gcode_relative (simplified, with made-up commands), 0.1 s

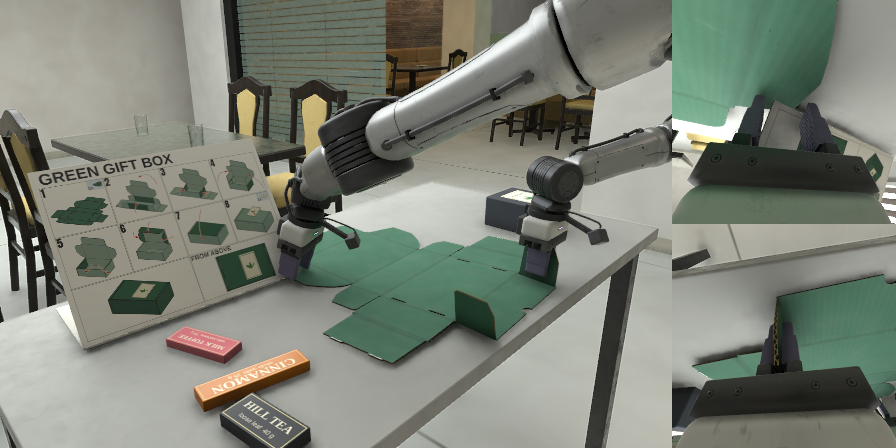R 420 -50 34, 3 7 -100, -33 94 6, 2. L 682 342 30, 22 18 -96, -61 79 0, 45. Base. Camera -226 707 458, 84 -43 -33, -46 -89 -3

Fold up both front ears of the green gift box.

T1 G91 G1 X1.5 Y-1.2 Z0.9 A0.3 B-0.4 C0.4 S2.8
T2 G91 G1 X0.0 Y0.0 Z0.0 A0.0 B0.0 C0.0 S43.1
